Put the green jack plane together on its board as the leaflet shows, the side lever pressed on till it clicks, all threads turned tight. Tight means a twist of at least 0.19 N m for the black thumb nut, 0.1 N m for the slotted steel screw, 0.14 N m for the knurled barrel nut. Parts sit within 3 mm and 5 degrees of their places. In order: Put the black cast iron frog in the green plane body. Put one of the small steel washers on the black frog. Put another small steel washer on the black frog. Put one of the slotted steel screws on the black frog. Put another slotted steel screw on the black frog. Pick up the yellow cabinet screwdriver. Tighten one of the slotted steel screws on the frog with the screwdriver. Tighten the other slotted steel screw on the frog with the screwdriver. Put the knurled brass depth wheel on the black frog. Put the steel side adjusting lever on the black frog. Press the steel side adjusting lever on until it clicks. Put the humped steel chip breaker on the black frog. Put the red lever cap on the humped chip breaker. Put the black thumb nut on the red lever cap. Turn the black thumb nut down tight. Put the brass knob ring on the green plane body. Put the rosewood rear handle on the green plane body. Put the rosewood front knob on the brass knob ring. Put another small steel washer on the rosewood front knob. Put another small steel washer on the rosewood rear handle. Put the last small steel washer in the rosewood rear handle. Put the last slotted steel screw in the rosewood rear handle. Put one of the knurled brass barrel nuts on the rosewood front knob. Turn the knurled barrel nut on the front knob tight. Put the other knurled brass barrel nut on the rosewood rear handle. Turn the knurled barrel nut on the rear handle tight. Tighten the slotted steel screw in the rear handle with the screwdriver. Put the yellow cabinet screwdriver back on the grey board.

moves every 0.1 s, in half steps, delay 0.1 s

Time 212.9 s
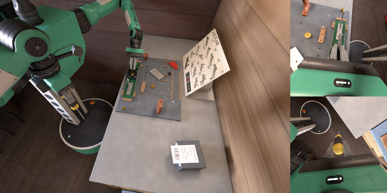C554 R437597317500600501579500438028e385575247 L485656419490570430401500515011e461594542

L497504495
L497502495
hold
L498498500
hold
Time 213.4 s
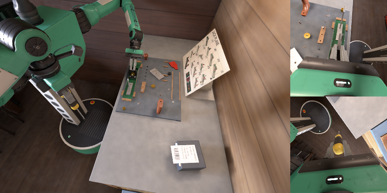C554 R437597317500600501579500438028e385575247 L485657418490570430401500515011e462593542

hold
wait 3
L498498500500500500510
L498498500500500500506
hold
hold
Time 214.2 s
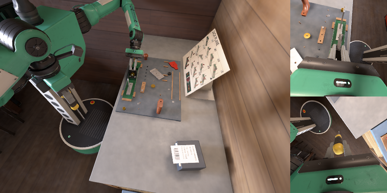C554 R437597317500600501579500438028e385575247 L485656418490570430401500515017e462593542

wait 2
L498498502
L499496506
L498494508
L498494508
L499496506
hold
